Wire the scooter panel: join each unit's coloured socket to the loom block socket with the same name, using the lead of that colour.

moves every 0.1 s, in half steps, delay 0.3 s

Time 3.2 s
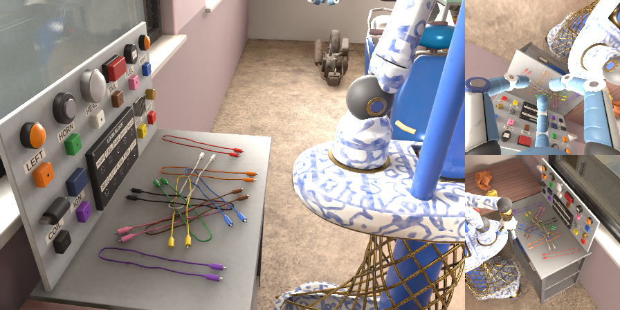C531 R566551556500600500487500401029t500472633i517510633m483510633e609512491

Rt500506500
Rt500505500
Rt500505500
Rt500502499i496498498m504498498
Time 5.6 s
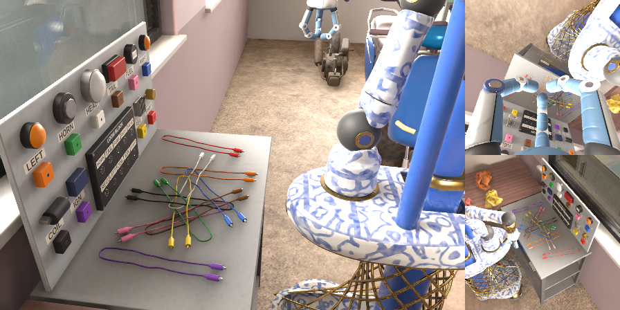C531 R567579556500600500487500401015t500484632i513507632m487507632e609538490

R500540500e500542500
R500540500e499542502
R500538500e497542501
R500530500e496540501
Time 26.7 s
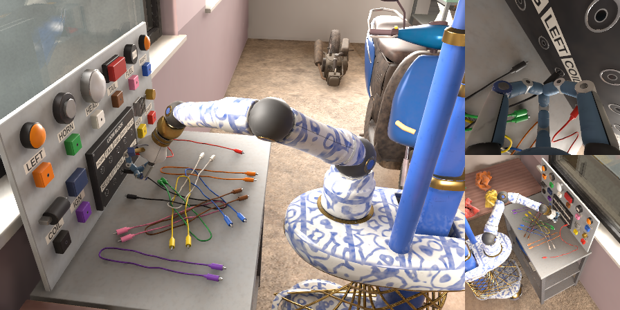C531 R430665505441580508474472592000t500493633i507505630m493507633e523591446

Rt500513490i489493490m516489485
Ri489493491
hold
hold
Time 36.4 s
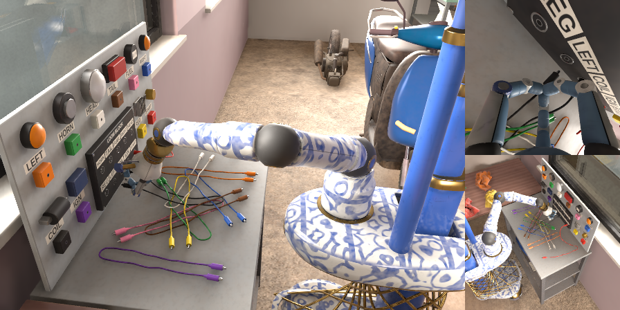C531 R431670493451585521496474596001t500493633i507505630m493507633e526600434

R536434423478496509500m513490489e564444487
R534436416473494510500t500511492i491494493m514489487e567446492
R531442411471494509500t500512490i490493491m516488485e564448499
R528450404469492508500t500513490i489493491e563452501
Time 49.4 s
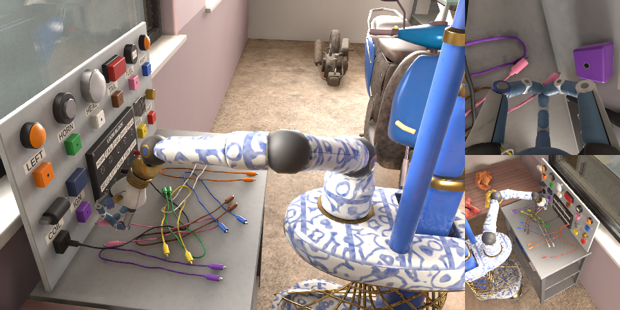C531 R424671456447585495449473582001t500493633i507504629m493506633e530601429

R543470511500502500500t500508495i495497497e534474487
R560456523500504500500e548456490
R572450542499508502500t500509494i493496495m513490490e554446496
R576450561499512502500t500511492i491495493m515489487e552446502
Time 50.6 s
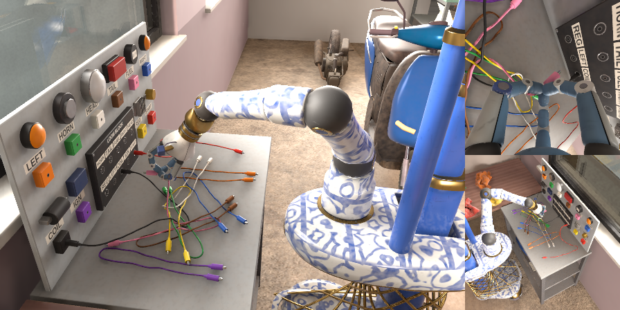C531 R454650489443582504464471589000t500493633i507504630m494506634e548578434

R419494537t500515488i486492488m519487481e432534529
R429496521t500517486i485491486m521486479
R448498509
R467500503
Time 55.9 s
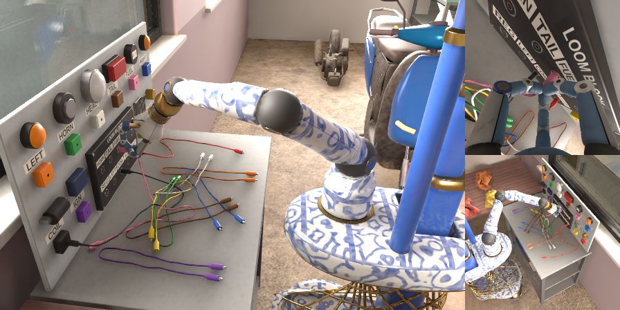C531 R428646505437577509480473594000t500493633i507504630m494506634e527587446

R489500500501500503500
R498500499
R504500499
R507498498
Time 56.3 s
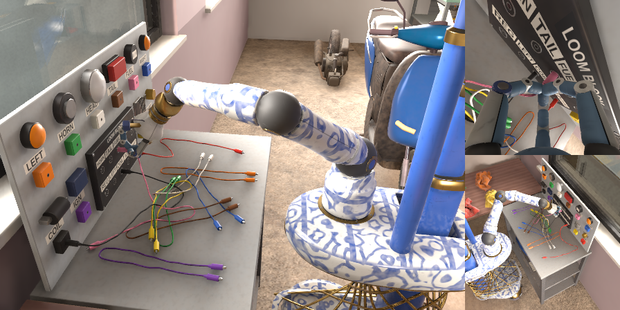C531 R427646506437577508479473594000t500493633i506504630m493505634e526587446

R507498498
hold
hold
hold
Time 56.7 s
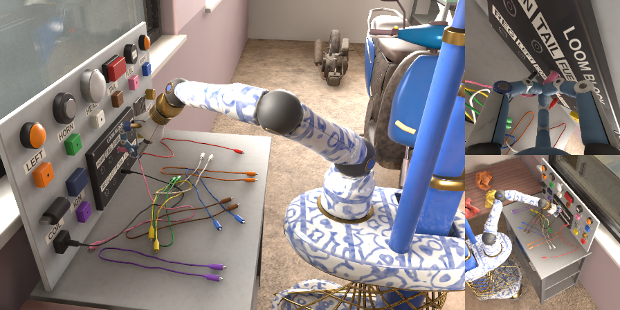C531 R428646505436576509480472594000t500494633i507504631m494506634e527586445

R497498501
R493498502
R489500500
R487500502
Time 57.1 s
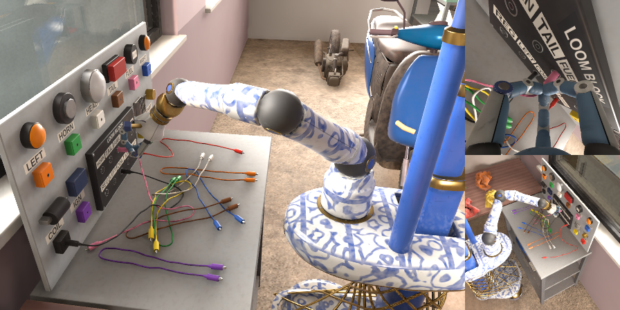C531 R428646505436577509480472594000t500494633i507504631m494506634e527586445

R482500502
R478500503
R476500502
R473500503
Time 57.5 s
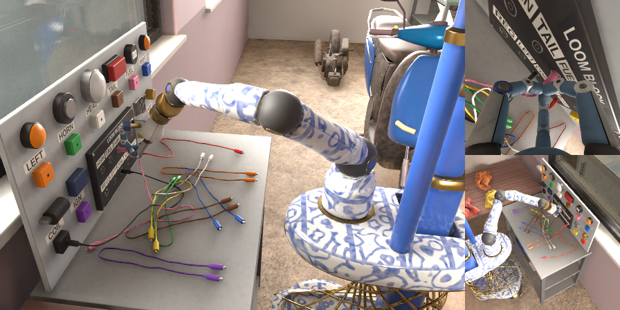C531 R428646505437577509480472594000t500494633i506504631m494506634e527587446

R474500501
hold
hold
hold
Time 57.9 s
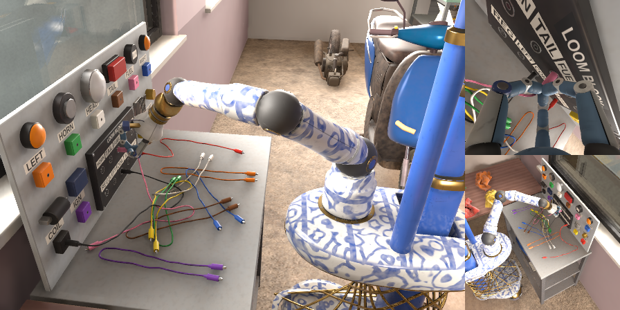C531 R427646506437577509480473594000t500492633i506503630m492505634e526587446

R485500499499500502500
R496500499
R503500497
R510500497
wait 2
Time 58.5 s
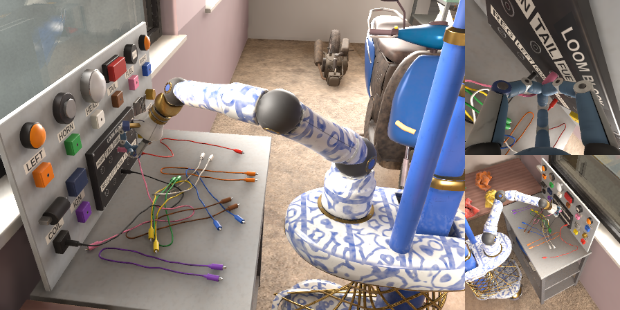C531 R427646506436577509480473594000t500492634i506503630m493505634e527586446

hold
hold
hold
R497498501
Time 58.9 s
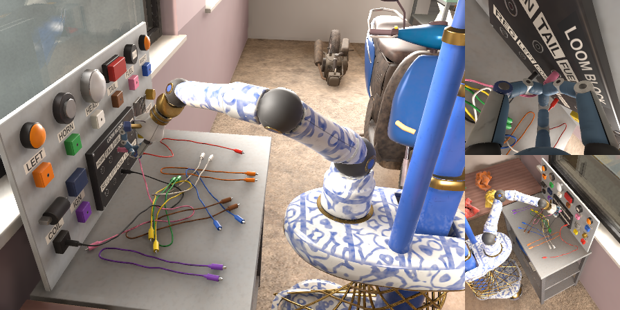C531 R428646505436577509480473594000t500494633i506504631m494506634e528586446

R493498502
R487498502
R482498502
R478498503
R473498503e485516505
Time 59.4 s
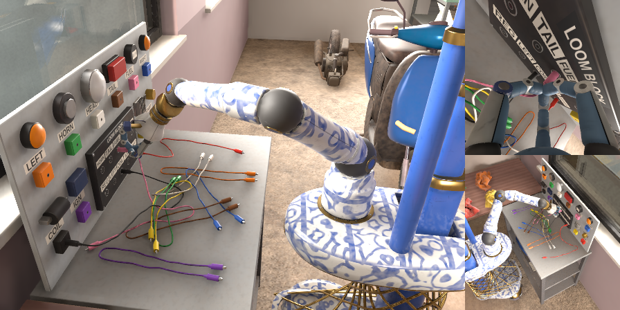C531 R428646505436577509480473594000t500494633i506504631m494506634e527586446

R471500503
R467500503
Ri485491486
Rt500519486
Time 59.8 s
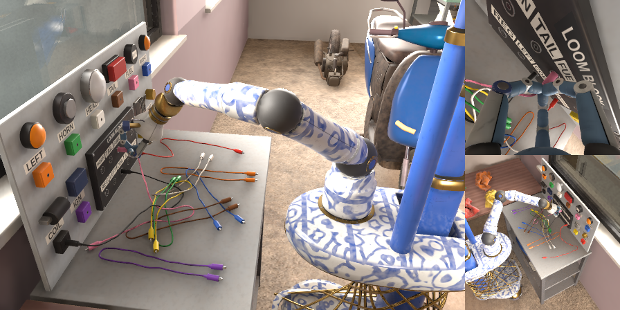C531 R427646506437577509480473594000t500492633i505503630m492505634e526588446

R470500500
R472500501
R484500498
R497500497
R506500496
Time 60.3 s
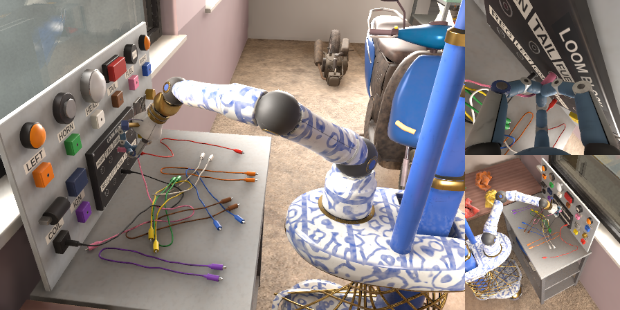C531 R427646506437577509480473594000t500491634i504503629m490503633e525588447

R511500498
R509500499
hold
Rt500518485m523486478
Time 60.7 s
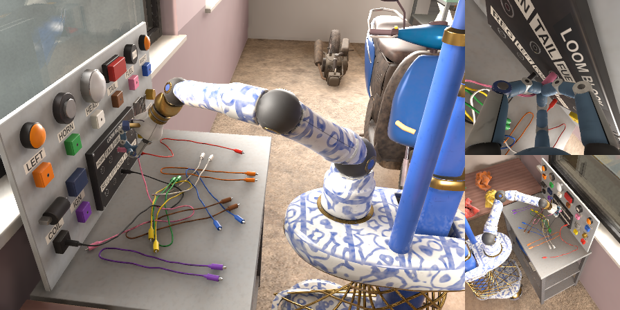C531 R427646505436577509480473594000t500493634i505504630m492505634e527586446

R504498499
Ri485490484
hold
R502498501
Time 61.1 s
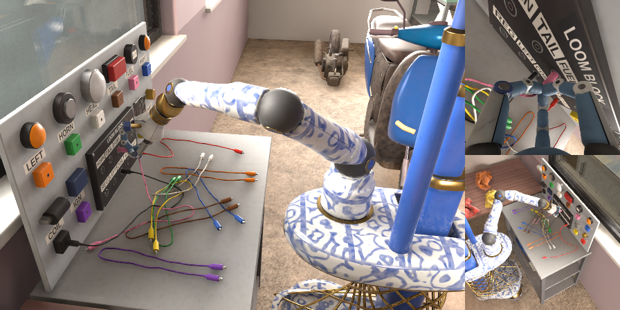C531 R428646505436577509480473594000t500494634i505504631m493505634e528586446

hold
hold
hold
hold
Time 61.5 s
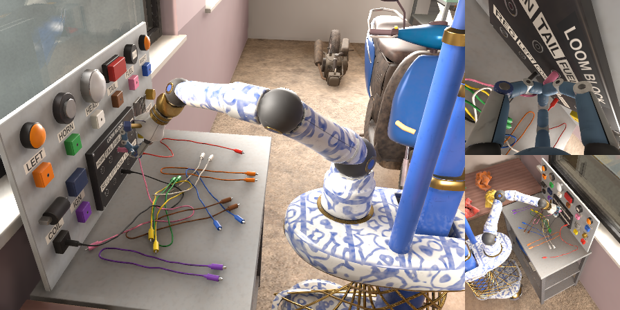C531 R428646505436577509480473594000t500494634i505504631m493505634e528586446

hold
hold
hold
hold
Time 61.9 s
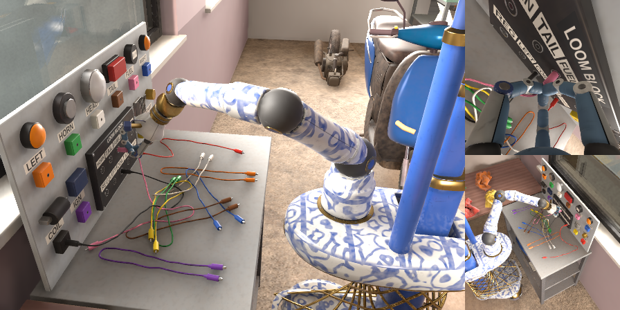C531 R428646505436577509480473594000t500494634i505504631m493505634e528586446

Rt500515487i487491486m521487481
Rt500505493i495496494m510493490
R503498499t500494498i505501500m498500497
Rt500491499i508503501m494503498
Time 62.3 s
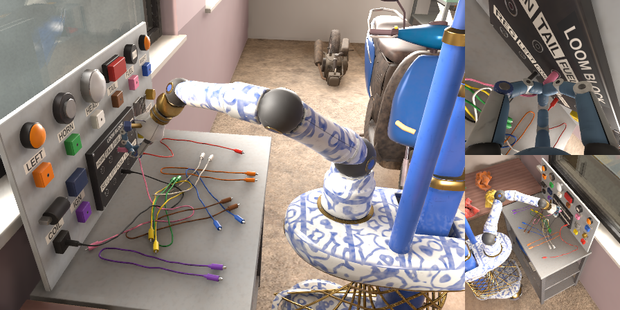C531 R428646505436577509480473594000t500494634i505504631m493505634e528586446

Rt500491499m493503499
R502500501t500495500
Rt500499500m498501501
hold
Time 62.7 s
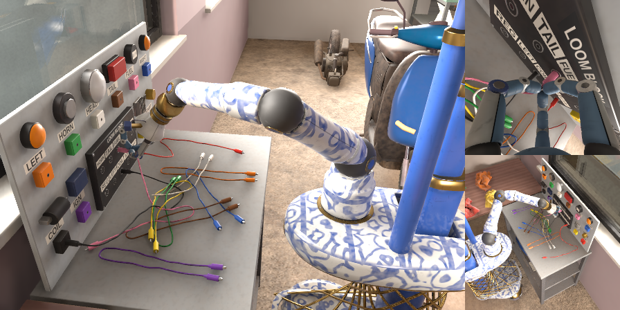C531 R429646505436577509480473594011t500486633i511506632m489507632e528585446

hold
R502498501
R511494500
R522490497
R542480494501494498500
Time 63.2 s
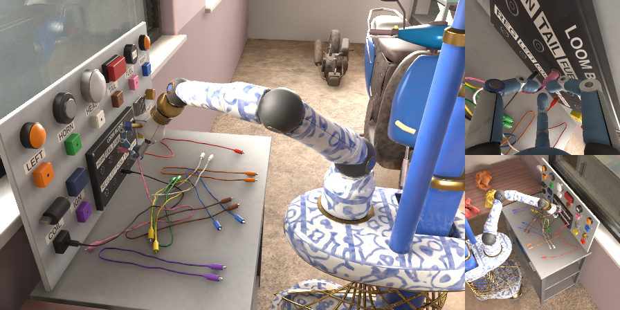C531 R429646505436577509480473594015t500484633i513507632m487508633e528585446

R567468490505486493500
R587462488507470486500e557450501
R595460483511452481500e557448514
R596466475512442479500e558448523
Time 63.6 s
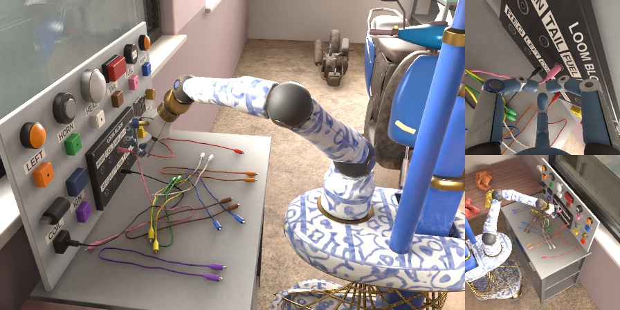C531 R435643504437577507477472593015t500484633i513507632m487508633e532582445

R596472464510438478500e559452525
R586488448507434481500e553460523
R574510435506434483500
R556530424505434487500
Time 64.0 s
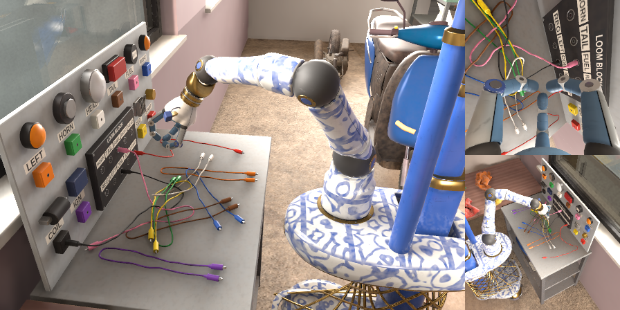C531 R458634498448585491439470573015t500484633i513507632m487508633e548568448

R538548418500432487500
R518562419497432490500e478502515
R501572426496432494500e451520508
R482578432492432497500e424536505
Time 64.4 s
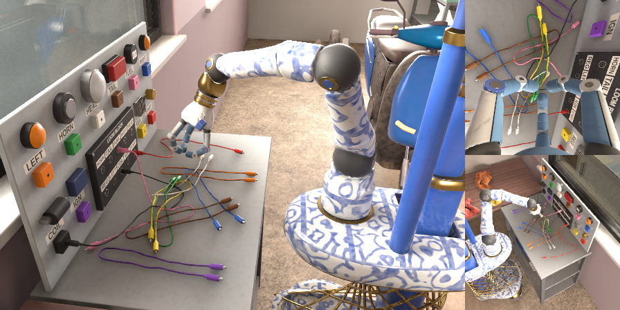C531 R471640482465590472409475534015t500484633i513507632m487508633e555563452

R462580444489434500500e404554506
R440578460489438502500e390572512
R419572476488446504500e383588524
R416560491488462504500e399584532
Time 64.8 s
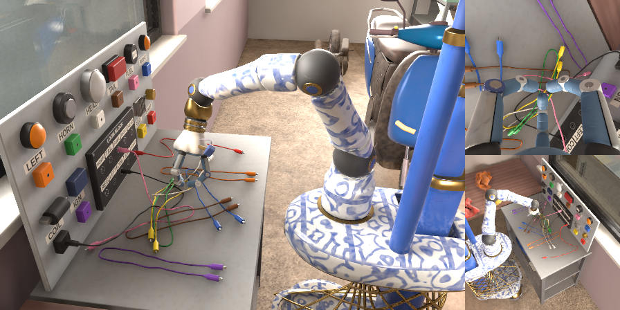C531 R469654468483589458403478494015t500484633i513507632m487508633e546567453

R422546504492482504500e425572531
R439528506
R458516504
R477508505
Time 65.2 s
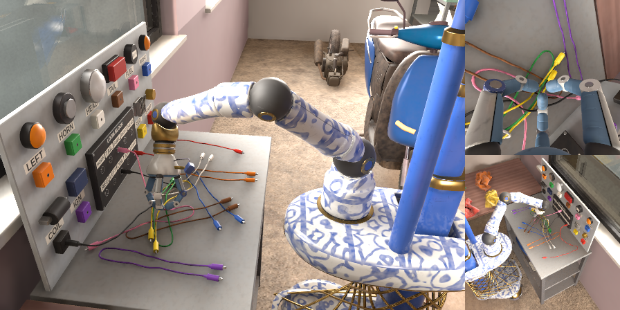C531 R452669464498585447411474462015t500484633i513507632m487508633e520588459

hold
R497500501
R500498500500500500500
hold
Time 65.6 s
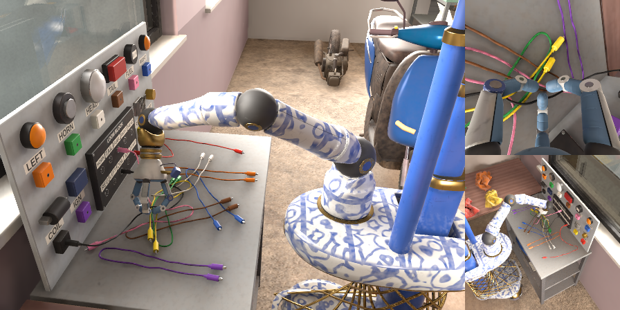C531 R446671465497585447411474463015t500484633i513507632m487508633e516592461

hold
hold
hold
hold
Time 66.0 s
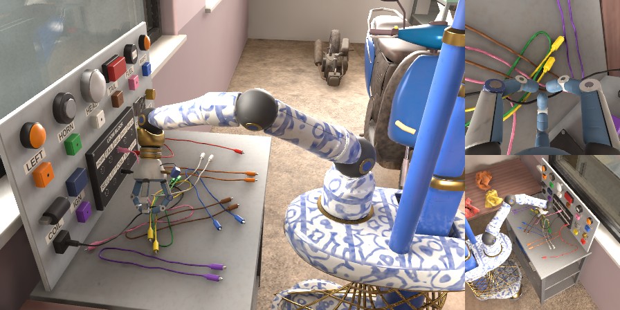C531 R446671464497585447411474463015t500484633i513507632m487508633e516592461

hold
R496512482500490500500
R492524461502480501500
R491536454502478501500
R492536461500482500500
R497530478
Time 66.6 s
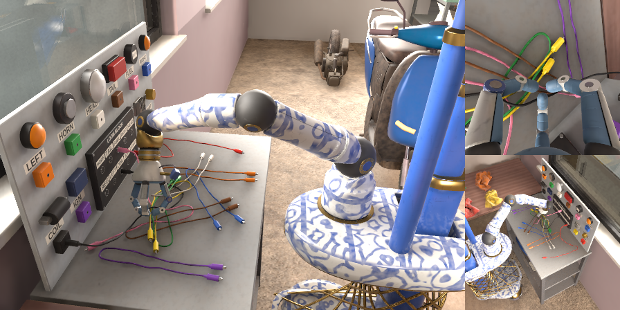C531 R446673462500585447413474458015t500484633i513507632m487508633e515593461

R501520492
R503514499
R504512501t500502501i498499500m502498500
R504514499t500503501i496498500m504497500
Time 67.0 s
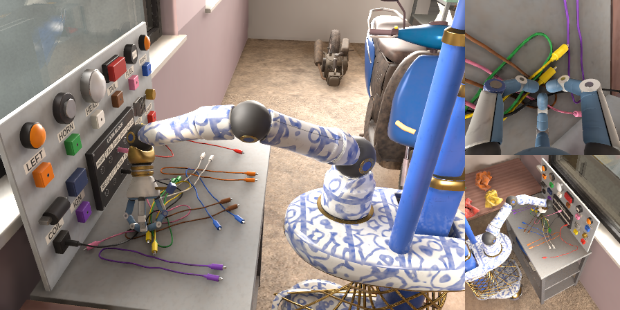C531 R445679456505585448418474450014t500486631i513507632m487508633e513599459

R503516499t500503502e498510493
R501518498t500502502m504496500
R501518498t500497502m504496500
Rm504496500
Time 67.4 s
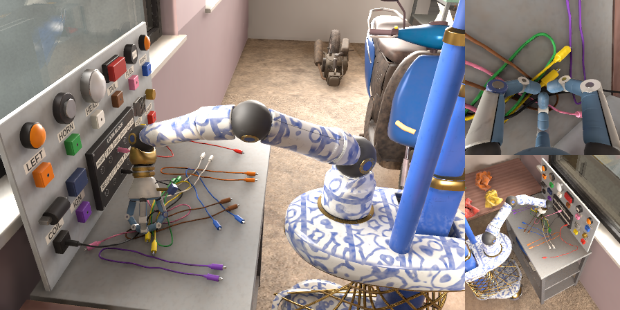C531 R445680456505585447418473450010t500489631i513509632m490507633e513599459

Ri500498501m504496500
Ri501499500m504496499
Rm505496499
R501508498m501498499
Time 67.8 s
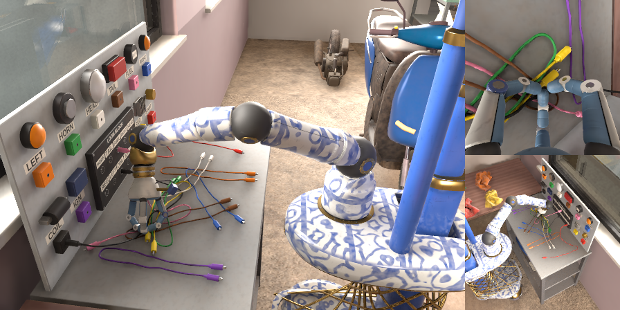C531 R445680456505585447418473450007t500489630i513509632m494504633e513599459

R501500498t500502500i494495497m506495494
R501490498t500506497i488492493m511492488
R503482499t500509495i486491490m515490485
R501474498t500508496i489494493m512493490
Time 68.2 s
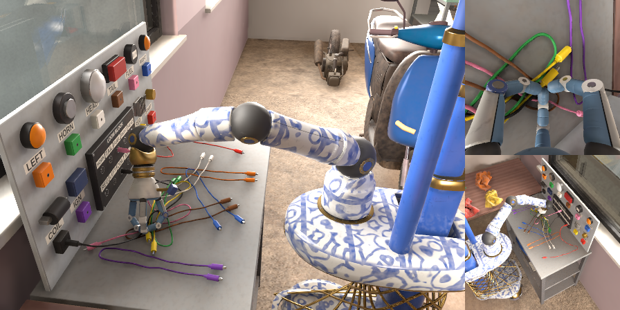C531 R445680456505585448418474450005t500489630i514508631m497503633e513599459

R500470500t500497503i503502503m498500502
R500480500t500502503i499500503m501499502
Ri498499502
Rt500505500m502498500
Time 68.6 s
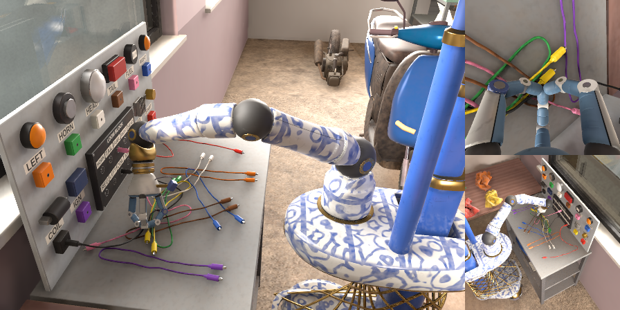C531 R445675455505585448418474450000t500490631i510505630m499502631e514597459

Rt500506499i495497500
Rt500506499
R500496500t500507499i494497499
R500490500t500507498i493496498
R502484501t500507498i493496498
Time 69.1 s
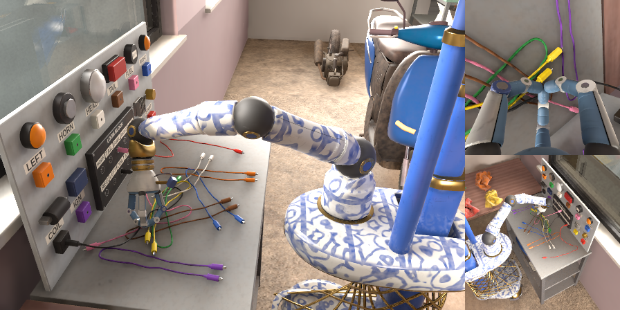C531 R445674455505585448418474450000t500492635i510505634m497503635e514596459

R502484501i492496497
R500490500t500506497i492496497
R500496500t500508494i491495493m509492492
Rt500513489i485492486m515488485
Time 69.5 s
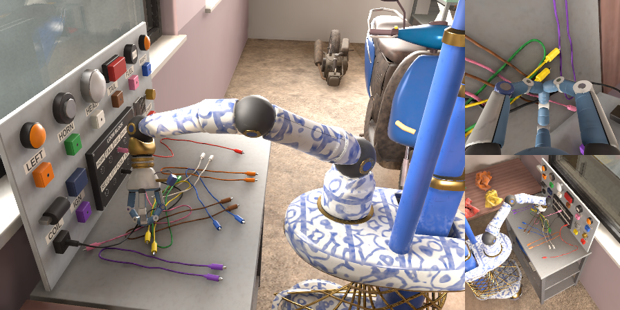C531 R446672455505585448418474450000t500494636i508504636m496505637e515595459

Rt500517486i480489481m520486479
Rt500501497i496498497m500497496
Rt500500498i497499498m499498497
hold
Rt500503497i496498496m502497496
Rt500504497i495497496m504496496
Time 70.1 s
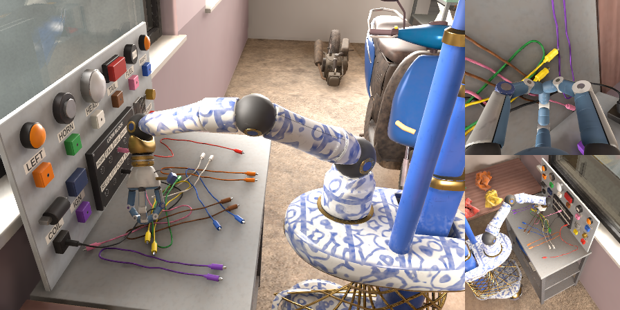C531 R446671455505585448418474450000t500495635i508503635m497505636e515595459

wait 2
R500502494t500503498m503497497
R501504485t500497498i501501498m498500498
R501504479t500488499i508505499m490505499
R503506473500498500500t500484500i512508499m486507499
R504510472t500487500i511507500
